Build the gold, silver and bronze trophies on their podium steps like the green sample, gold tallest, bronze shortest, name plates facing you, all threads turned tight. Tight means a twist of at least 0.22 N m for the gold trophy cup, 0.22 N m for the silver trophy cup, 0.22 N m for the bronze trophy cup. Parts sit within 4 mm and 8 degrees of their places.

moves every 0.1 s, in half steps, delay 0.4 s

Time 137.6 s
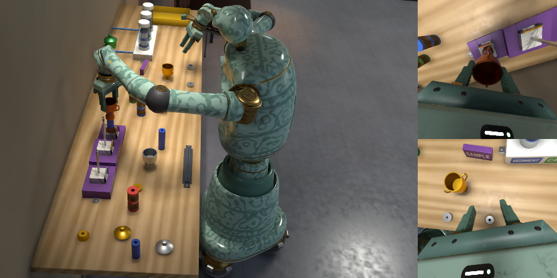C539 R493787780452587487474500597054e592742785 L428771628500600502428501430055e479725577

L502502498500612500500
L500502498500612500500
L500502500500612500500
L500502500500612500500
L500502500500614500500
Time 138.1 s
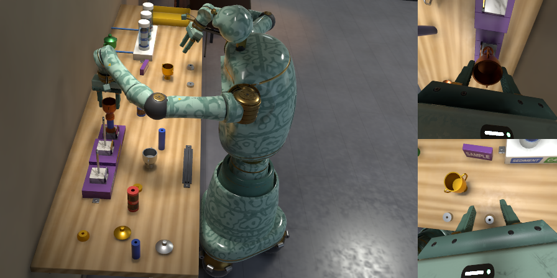C539 R493787780452587487474500597054e592742785 L428771628501600501405500530055e478733578

L500502500500612500500e501514506
L500502500500612500500e502502500
L500502500502612500500e500502500
L500502500500612498500e500502502
L500502500500612498500e500500500
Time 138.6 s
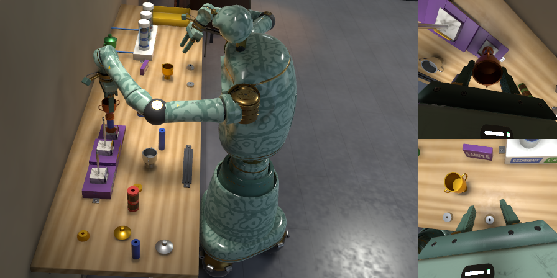C539 R493787780452587487474500597054e592741785 L428771628500600500482500598055e477740581

L502504500500590498500
L502504500500546498500
hold
hold
hold
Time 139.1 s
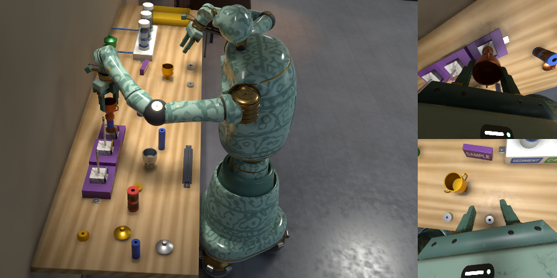C539 R494787780452587487474500597054e592741785 L428771627500600500576500565055e477740581

L500500500500500500500
hold
hold
hold
L500500500500500500500
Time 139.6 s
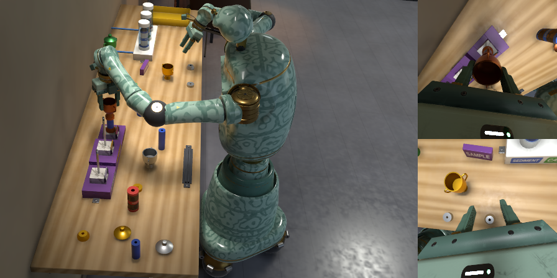C539 R494787780452587487474500597054e592741785 L428771627499600500584501555055e477741581

hold
hold
hold
L500500500500500500540
L500500500500500500540
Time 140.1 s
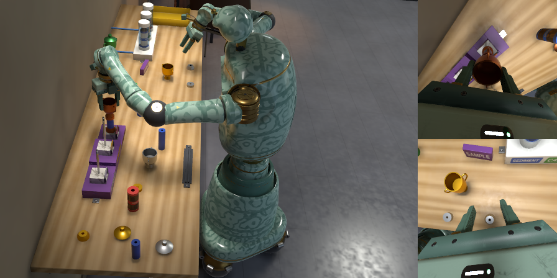C539 R494786780452587487474500597054e592741785 L428771627500600500584500555055e477741581

L502500500500500500540
L502498500500500500511
hold
hold
L500500500500488500500
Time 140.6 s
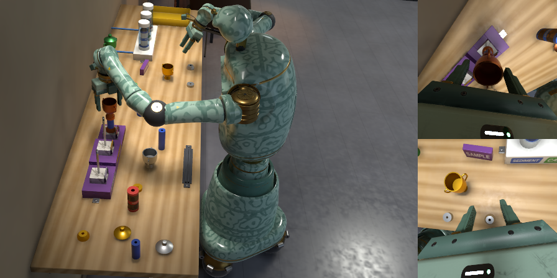C539 R493787780452587487474500597054e592741785 L427771627500600500584500555095e477741581

L502500500500448500500
L502502500498408500500
L502500500498392500500
L500498500500390502500
L500498500500390502500
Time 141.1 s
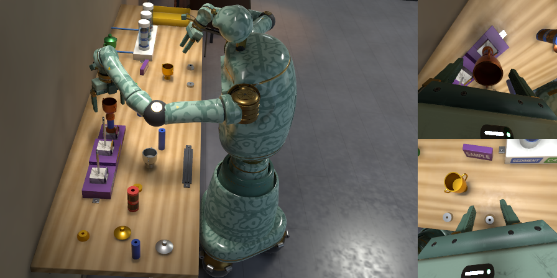C539 R493787780452587487474500597054e592741785 L427771628500600500578500562102e477739581

L502498498500390500500
L502498500500390500500
L502498500500390502500
L502498500500390502500
L500498500500390500500
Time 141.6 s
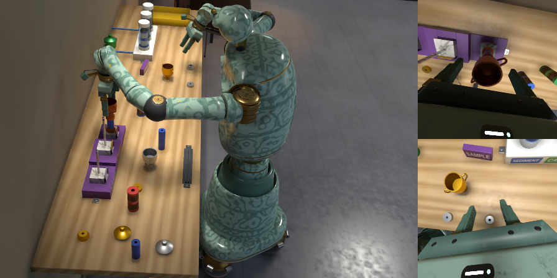C539 R493787780452587487474500597054e592741785 L428772628500600500487500599102e478731578

L500498500500390500500
L502498500500402500500
L502500500500442500500
hold
L500498500500498500500
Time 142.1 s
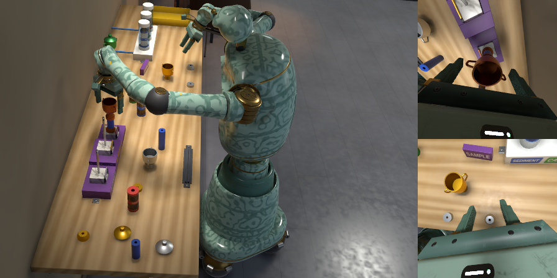C539 R493787780452587487474500597054e592741785 L428771627500600500407500537102e479723578

hold
hold
L502500500500502500460
L502500500500502500460
L500500500500500500460
